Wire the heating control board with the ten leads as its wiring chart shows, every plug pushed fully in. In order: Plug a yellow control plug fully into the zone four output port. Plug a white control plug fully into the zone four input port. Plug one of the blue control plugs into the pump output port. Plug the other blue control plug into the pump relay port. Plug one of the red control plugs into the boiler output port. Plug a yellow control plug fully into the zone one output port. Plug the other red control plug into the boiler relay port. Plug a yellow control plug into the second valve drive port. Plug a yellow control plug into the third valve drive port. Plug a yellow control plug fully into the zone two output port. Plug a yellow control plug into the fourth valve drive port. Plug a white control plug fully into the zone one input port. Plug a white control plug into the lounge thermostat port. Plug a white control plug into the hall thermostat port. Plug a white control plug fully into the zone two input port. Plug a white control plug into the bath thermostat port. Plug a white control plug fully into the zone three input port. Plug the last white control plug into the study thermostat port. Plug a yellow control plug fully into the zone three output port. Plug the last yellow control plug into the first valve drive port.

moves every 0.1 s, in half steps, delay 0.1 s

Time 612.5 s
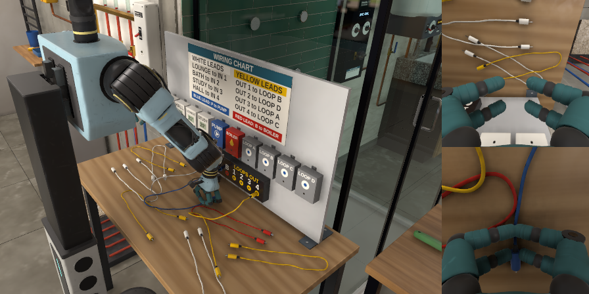C529 R489722533490599493441499581000t519495607i519505607m481511607r481489607e488627471 L418669607503600502437500578024t519520609i519480609m481480609r481520609e346585602

R500470497506500489500
R499438504512500482500e535488456
R493408515516500477500
R486380537514498483500
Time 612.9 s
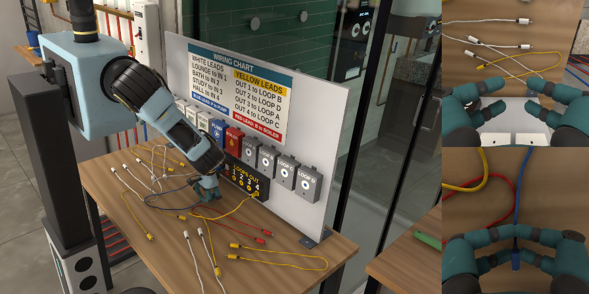C529 R489716533496600497441500581000t519495607i519505607m481511608r481489607e491627468 L418669607503600502437500578024t519520609i519480609m481480609r481520609e346585602

R478364559506498492500
R473354576499496502500
R470352586495496506500
R468350587494496508500
